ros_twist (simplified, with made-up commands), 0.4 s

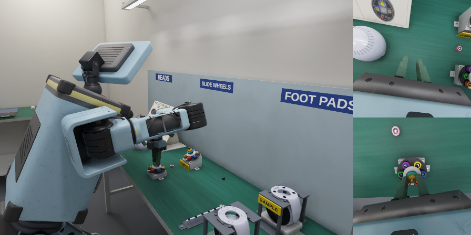R 404 11 78, 0 1 -100, 8 -100 -1, 24. L 452 247 94, 49 -8 -87, -16 -99 0, 23. Base. Camera -130 -927 578, 56 79 -24, 82 -57 1

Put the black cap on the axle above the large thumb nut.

right_twist: {linear: {x: -0.001, y: 0.000, z: 0.000}, angular: {x: 0.00, y: 0.00, z: -0.98}}
right_gripper: {position: 0.000}
left_twist: {linear: {x: 0.000, y: 0.000, z: 0.000}, angular: {x: 0.00, y: 0.00, z: 0.00}}
left_gripper: {position: 0.023}
cmd_vel: {linear: {x: 0.000, y: 0.000}, angular: {z: 0.000}}
